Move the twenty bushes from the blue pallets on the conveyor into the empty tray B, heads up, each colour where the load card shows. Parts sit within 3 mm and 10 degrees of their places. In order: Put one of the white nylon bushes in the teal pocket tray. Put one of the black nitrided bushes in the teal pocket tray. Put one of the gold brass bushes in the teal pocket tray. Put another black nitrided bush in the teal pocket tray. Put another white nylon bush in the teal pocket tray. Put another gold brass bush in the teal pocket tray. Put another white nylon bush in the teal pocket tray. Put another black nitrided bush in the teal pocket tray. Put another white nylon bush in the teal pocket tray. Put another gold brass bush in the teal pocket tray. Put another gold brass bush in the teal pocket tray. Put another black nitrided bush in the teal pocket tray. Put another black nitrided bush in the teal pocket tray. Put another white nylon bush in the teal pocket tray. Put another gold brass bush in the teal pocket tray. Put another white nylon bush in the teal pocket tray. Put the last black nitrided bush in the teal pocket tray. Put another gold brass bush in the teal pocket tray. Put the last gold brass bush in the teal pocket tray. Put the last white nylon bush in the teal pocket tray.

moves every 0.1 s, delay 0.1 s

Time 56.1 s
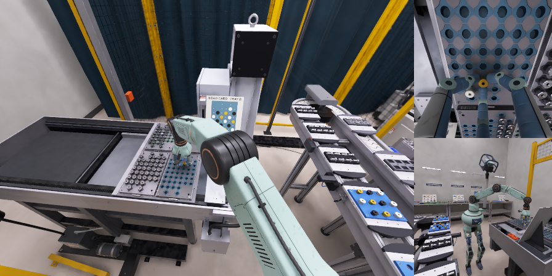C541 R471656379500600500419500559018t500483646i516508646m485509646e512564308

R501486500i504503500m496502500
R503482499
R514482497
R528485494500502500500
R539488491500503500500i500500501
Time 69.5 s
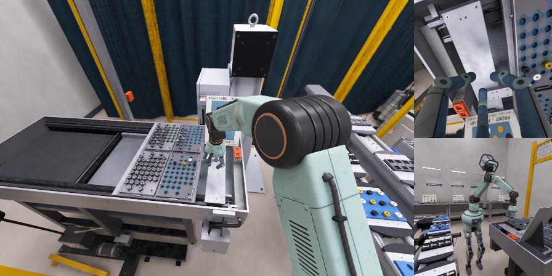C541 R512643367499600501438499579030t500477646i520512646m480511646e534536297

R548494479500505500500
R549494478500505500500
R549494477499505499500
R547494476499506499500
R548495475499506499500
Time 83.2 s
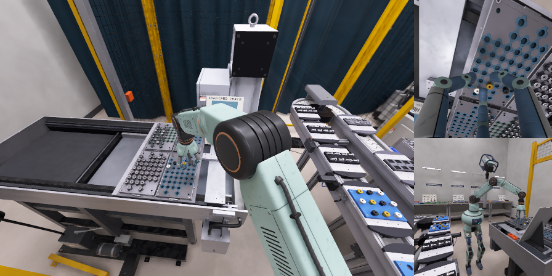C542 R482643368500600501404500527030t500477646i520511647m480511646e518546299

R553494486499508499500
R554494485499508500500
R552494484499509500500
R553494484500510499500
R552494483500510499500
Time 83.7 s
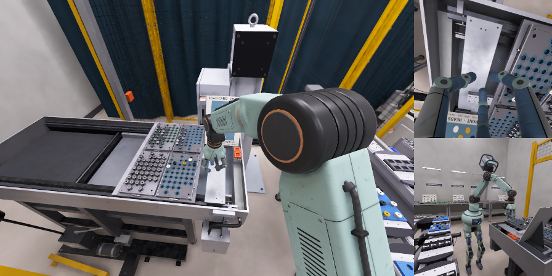C541 R510640359499600500409499542030t500477646i520511647m480511646e534531292

R552494481499510499500
R550495480499510499500
R550495480500510499500
R550495479500511499500
R550495478499511499500
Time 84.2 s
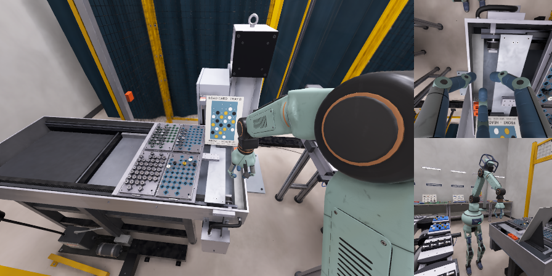C542 R539637348500600501419499559030t500477646i520511647m480511646e546522281

R550495477499511500500
R549495477499511500500
R549496476499511499500
R549496475500511499500
R549495473500512499500
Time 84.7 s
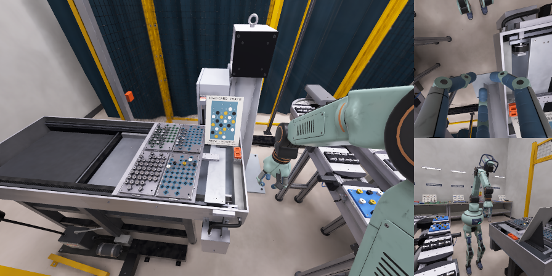C542 R566635335499600500433499575030t500477646i520511647m480511646e555517271

R547496472499511499500
R547497471499511499500
R546497472499511499500
R546497471499511499500
R546497469499511499500
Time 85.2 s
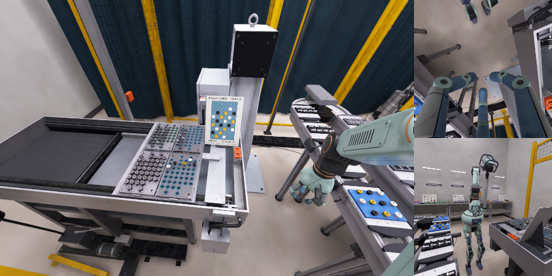C541 R592633319499600500451499587030t500477646i520511647m480511646e561513262

R545497468499510499500
R545498467499510499500
R543499468500510499500
R544499466499509499500
R543500465499509499500
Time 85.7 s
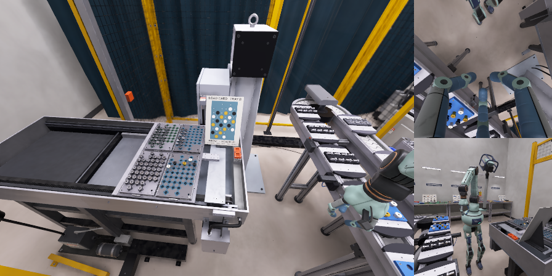C541 R616632301499600501469499595030t500477646i520511647m480511646e566513257

R543500465499509499500
R542501465499508499500
R542502463499508499500
R541503463499507499500
R540504462499506499500
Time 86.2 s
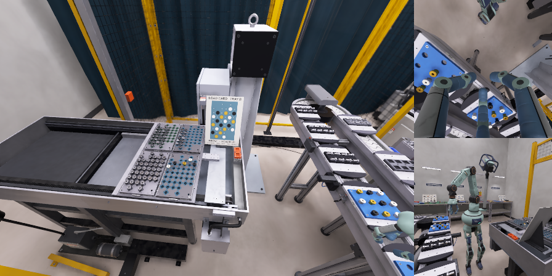C542 R641632278499600500486499599030t500477646i520511647m480511646e578515254

R537505464499506499500
R534507467499505499500
R528508472499503499500
R521509478499502500500
R514510486500502500500
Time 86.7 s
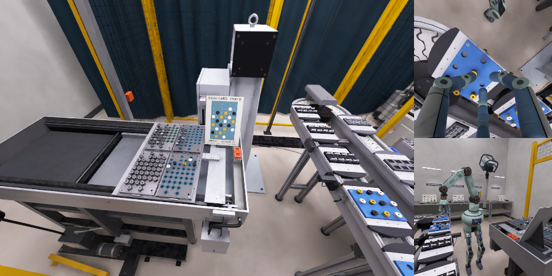C541 R657636262499600500494500600030t500477646i520511647m480511646e591519251

R507510493
R503506497
hold
hold
hold
R500508500
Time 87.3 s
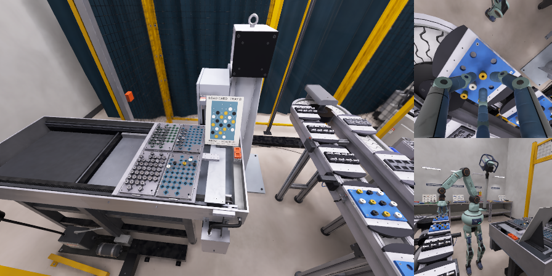C541 R659639259500600500495500600030t500477646i520511647m480511646e593520251

R500516500
R500516500
R500511500
R500506500
R500502500
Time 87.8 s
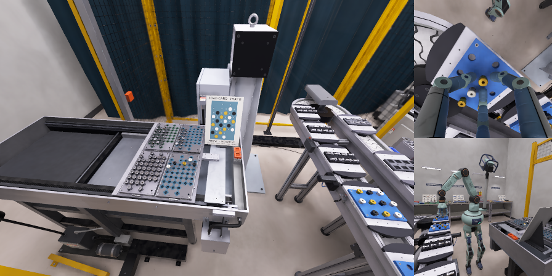C542 R659645259499600500495500600030t500477646i520511647m480511646e597522252

hold
hold
Rt500504500i495497500m503498500
hold
Rt500504500m503498500
Rt500504500i496498499m503498500
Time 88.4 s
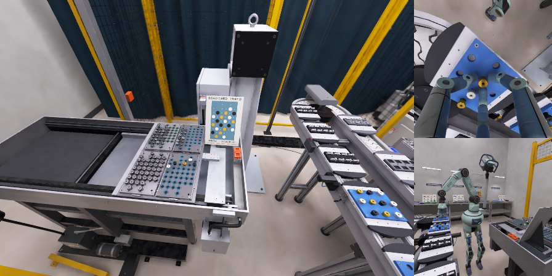C541 R659645259500600500495500600023t500481646i516509647m483510646e597522252

Rt500504501i497498500m503498501
Rt500503500m503498500
Rt500504498i494497497m505497497
Rt500511493i485491490m514492491
R500498500t500515492i480488487m519489488
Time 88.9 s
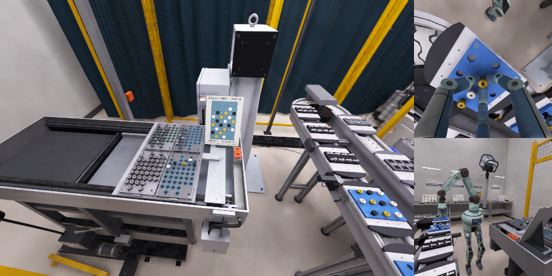C541 R659645259500600500495500600015t500485646i513507646m486508646e597522252

R500494500i482489488m518490489
R500489500t500517491i478487485m521488486
R500484500t500517490m522488486
R495481505
R488481513500499500500
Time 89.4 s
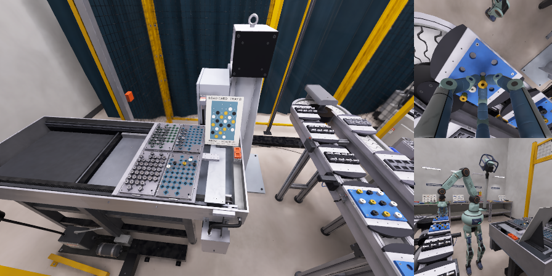C541 R658640260500600500495500600012t500486645i511507645m487507645e594521251

R479484523499498500500
R472488530500497500500
R467492535500496500500t500518490i478486484m523488485
R463494538500496500500
R460495539500496501500
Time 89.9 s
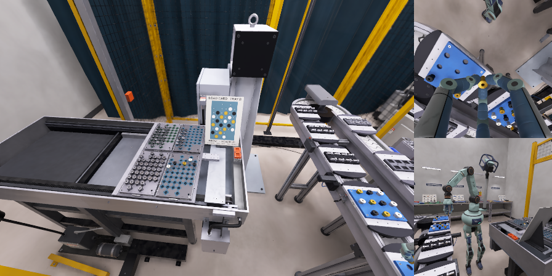C541 R644633275501600499489501599012t500486645i511507645m487507645e582516253

R460496538501495501500
R460498537501494501500
R458499537501494501500
R458499537501494501500
R457500536501494501500
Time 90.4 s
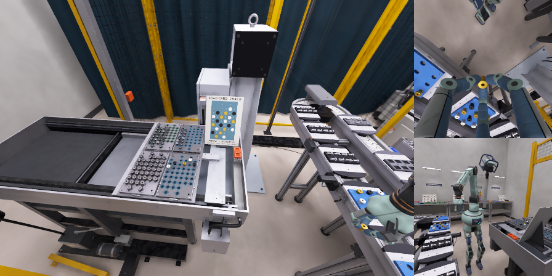C541 R622631296501600499480501598012t500486645i511507645m487507645e569513256

R457501535501493501500
R456501535500493501500
R455501534500492501500
R454502533501492501500
R454503532501493501500
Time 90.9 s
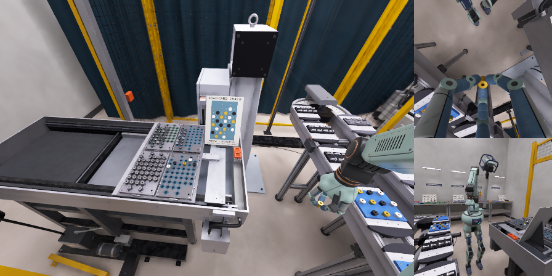C542 R598632314501600499467501594012t500486645i511507645m487507645e563513259

R454503532501493501500
R453503531501492501500
R452503530501492501500
R451504529500492501500
R451504528500492501500
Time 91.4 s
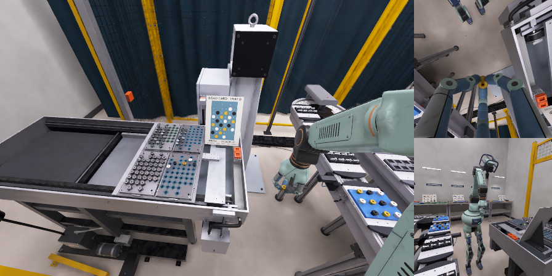C541 R573633331501600499454501589012t500486645i511507645m487507645e558515266

R452504527501492501500
R451504526501492501500
R450504525501492501500
R450505524500492501500
R449505524500492501500
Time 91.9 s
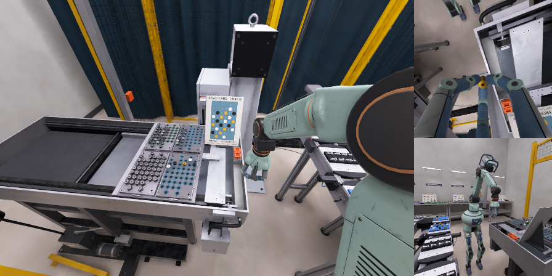C541 R546635345501600500441501581012t500486645i511507645m487507645e551519276

R449505523501493501500
R449505521501493501500
R448505521500493501500
R448505520500493501500
R448506519500494501500
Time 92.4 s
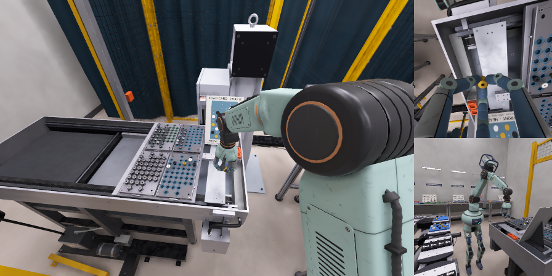C541 R518638357501600499431501572012t500486645i511507645m487507645e540527287

R448506518501494501500
R448506517501494501500
R448506515500495501500
R447507515500495501500
R449507514501495501500
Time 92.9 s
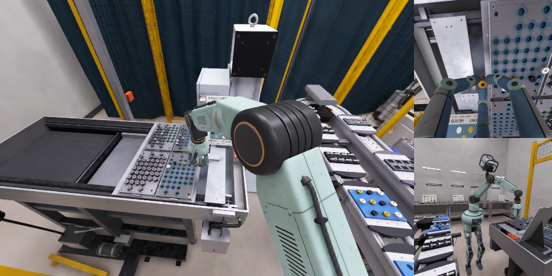C541 R489641367501600499423501564012t500486645i511507645m487507645e525539297

R452508512501496500500
R459509509
R466510507500498501500
R476510505
R486510503501499501500
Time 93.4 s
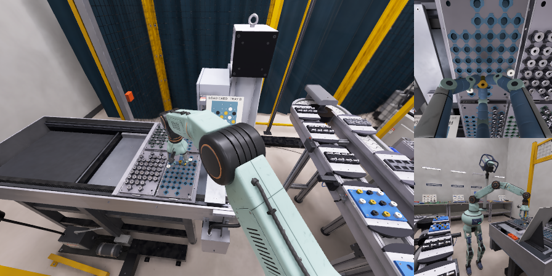C542 R466645372501600499419501559012t500486645i511507645m487507645e512555303

R493508501
hold
hold
hold
R500506500
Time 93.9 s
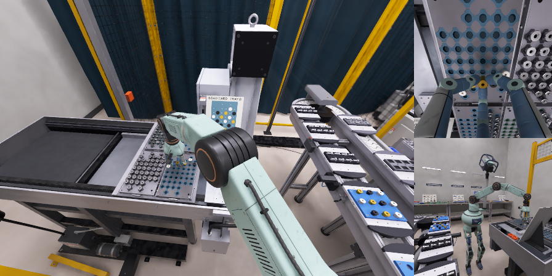C541 R464648373500600500419500559012t500486645i511507645m487507645e509559304

R500512499
R500514499
R500511500
R500508500
R500506500
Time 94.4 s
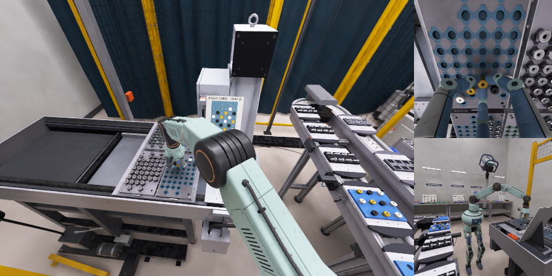C541 R464654372500600500419500559012t500486645i511507645m487507645e509560305

R500504500
hold
hold
hold
R500502500t500509496i488492493m512494494
R500504500t500501500i499500500m501500500
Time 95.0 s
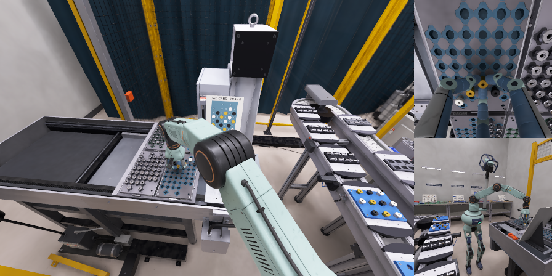C541 R464655373500600500419500559012t500486645i511507645m487507645e508561305

Rt500498500i502501500m498501500
Rt500496500i503502500m497502500
R500497500t500496499i503502499m497502499
R500492500
R500486500t500497500i504502500m498501500
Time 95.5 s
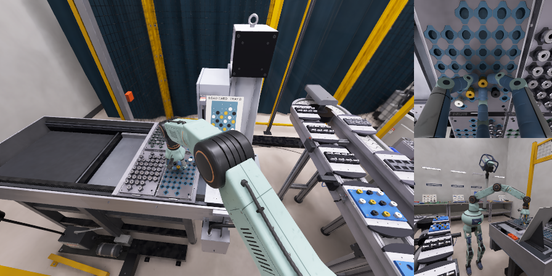C542 R464655373500600500419500559021t500481645i515509645m483510645e508561305

R503483499t500497501i504502501m498501501
R514483496t500497501
R526485493500502500500t500498501i502501501m498501501
R537487490500503500500
R544490488499503500500
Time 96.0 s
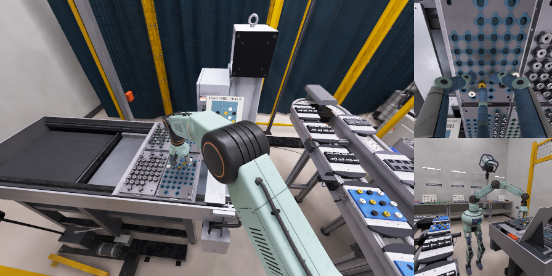C542 R471647370500600501420499560029t500478646i519511646m481511646e513553302

R548492486499504500500
R551493485500504499500
R552493484500504499500
R551493483499505499500
R550494483499506499500
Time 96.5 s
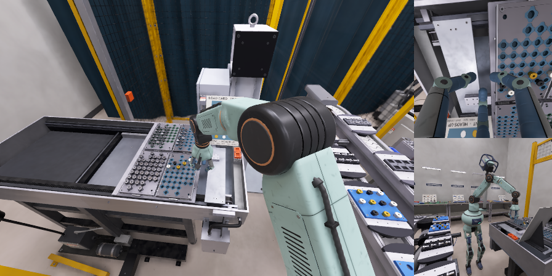C541 R499643362500600501425499566029t500477646i519511646m480511646e528536295

R550494483499506500500
R551494481500506500500
R550495481500506499500
R550495480499506499500
R549495480499506499500
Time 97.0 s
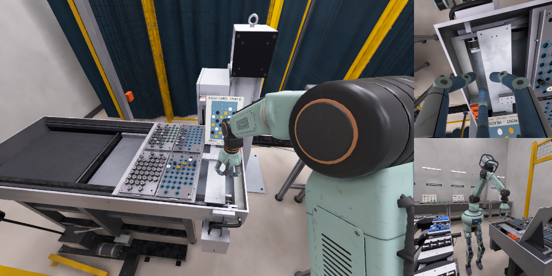C541 R526640352499600501433499574029t500477646i519511646m480511646e541525285

R549494479500507499500
R549494478500507499500
R549495478499507499500
R549495477499507499500
R547495477499507499500
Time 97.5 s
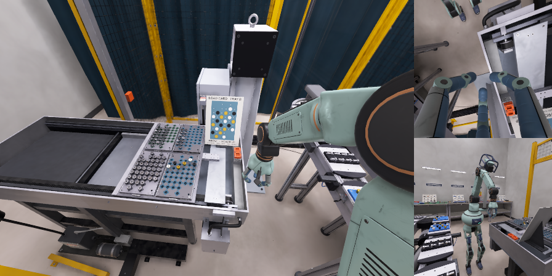C541 R553637339500600500443500582029t500477646i519511646m480511646e552518274

R547495476499507499500
R548496475500508499500
R547496475500508500500
R547496474499507500500
R547496474499507499500
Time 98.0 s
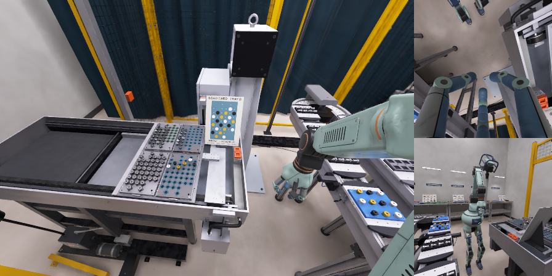C541 R579634325499600501455499589029t500477646i519511646m480511646e558514264

R547497473499507499500
R546496473499507499500
R546496472500507499500
R545497471500507499500
R545498470499507499500
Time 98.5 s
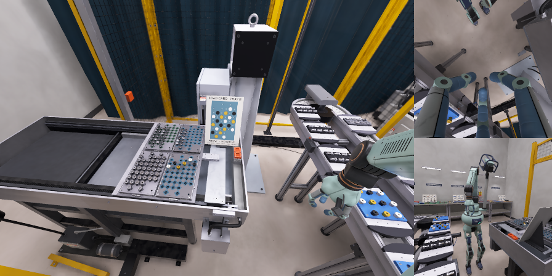C541 R604632310499600501468499595029t500477646i519511646m480511646e563513259

R545499470499507499500
R546499470499506499500
R545499469499506499500
R545500468499506499500
R544500468499506499500
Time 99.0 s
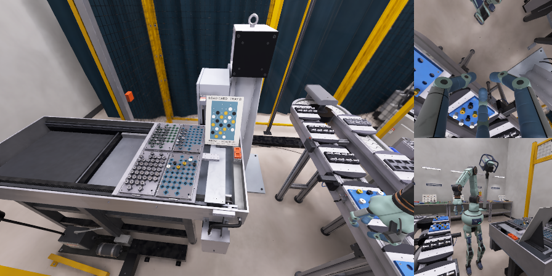C542 R628632292499600501479499598029t500477646i519511646m480511646e571514257

R544501467499506499500
R544502466499505499500
R543503466499505499500
R542504466499505499500
R539506467499504499500
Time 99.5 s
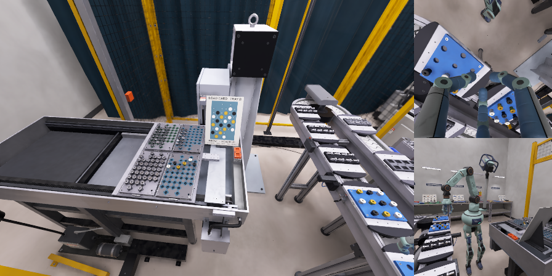C542 R651632274499600500490500599029t500477646i519511646m480511646e584517255

R535507470500503499500
R530508475500502499500
R523509480499502499500
R515510488
R508509493
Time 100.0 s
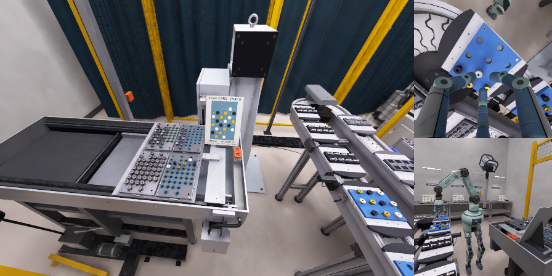C541 R667637260500600500495500600029t500477646i519511646m480511646e597522251

R503506497
hold
hold
hold
hold
R500508500
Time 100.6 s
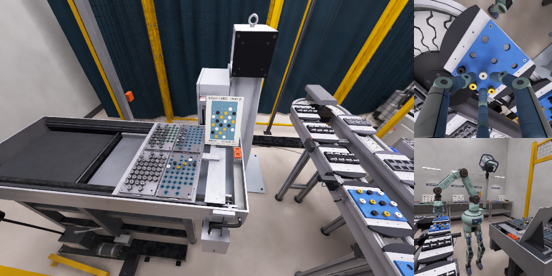C542 R668639259500600500495500600029t500477646i519511646m480511646e600523251

R500516500
R500516500
R499511500
R500505500
R500502500
